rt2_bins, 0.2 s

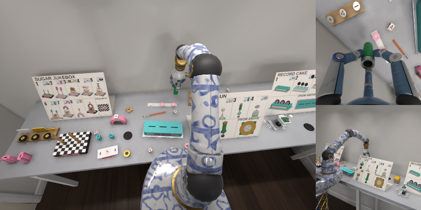R 631 -51 156, 0 1 -100, -39 92 1, 24, tips 0 -20 146, 17 10 146, -17 10 146. Base. Camera 14 143 779, 60 -6 -79, -11 -99 0

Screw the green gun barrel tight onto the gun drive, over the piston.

0 125 128 128 128 128 125 238 128 128 128 128 128 128 128 128 128 128 128 128
